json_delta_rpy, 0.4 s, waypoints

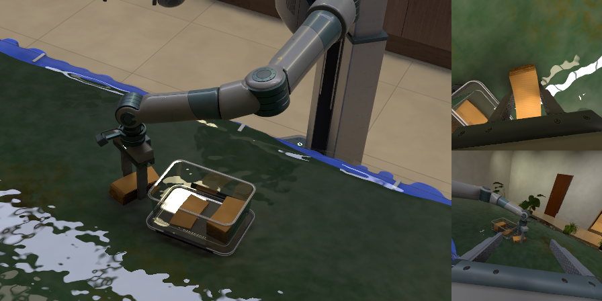R 616 7 1101, 24 93 -29, 97 -23 7, 128. L 700 426 762, 0 0 -100, 35 -94 0, 59. Camera 968 1912 2137, -25 -73 -64, -95 29 5

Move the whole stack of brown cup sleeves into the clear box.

{"right": {"position": {"x": 0.0, "y": 0.1, "z": 0.1}, "rotation": {"roll": 0.0, "pitch": -0.1, "yaw": 0.0}}, "left": {"position": {"x": 0.2, "y": 0.3, "z": 1.4}, "rotation": {"roll": -0.1, "pitch": 0.1, "yaw": -3.7}, "grip": 0.45}}
